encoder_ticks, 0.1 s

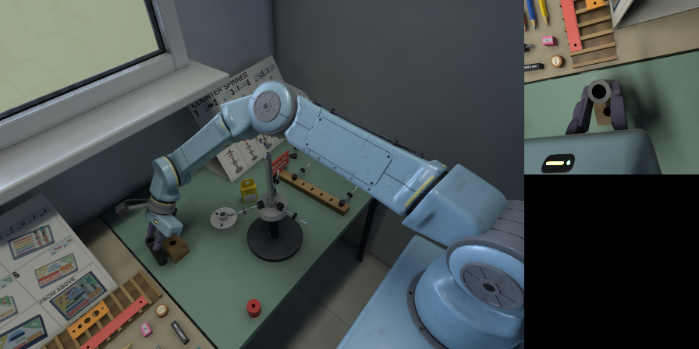R joints 6 77 39 66 -11 43 81, 690 253 96, 0 62 -79, 100 0 0, 25. Torso joints 574. Base. Camera 126 354 738, 54 -49 -69, -73 -68 -8
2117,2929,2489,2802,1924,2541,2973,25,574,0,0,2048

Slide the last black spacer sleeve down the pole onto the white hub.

2118,2915,2489,2810,1927,2546,2976,0,574,0,0,2048
